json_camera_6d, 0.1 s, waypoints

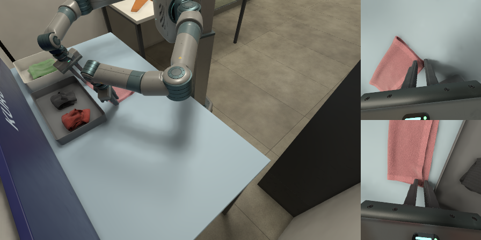R -526 -229 1116, 22 46 86, -61 75 -24, 18. L -325 -100 1012, 3 33 94, 14 93 -33, 20. Base. Camera 765, 0 -62 -79
{"right": {"position": [-0.526, -0.229, 1.116], "rotation": [0.757, 0.472, -0.452, -0.613, 0.751, -0.244], "gripper": 0.018}, "left": {"position": [-0.325, -0.100, 1.012], "rotation": [0.989, -0.146, 0.015, 0.142, 0.932, -0.334], "gripper": 0.020}, "base": [0.000, 0.000, 0.000]}

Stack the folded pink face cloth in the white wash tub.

{"right": {"position": [-0.528, -0.236, 1.105], "rotation": [0.760, 0.469, -0.450, -0.624, 0.721, -0.303], "gripper": 0.023}, "left": {"position": [-0.326, -0.106, 1.001], "rotation": [0.989, -0.136, 0.060, 0.149, 0.915, -0.375], "gripper": 0.023}, "base": [-0.001, 0.000, 0.000]}
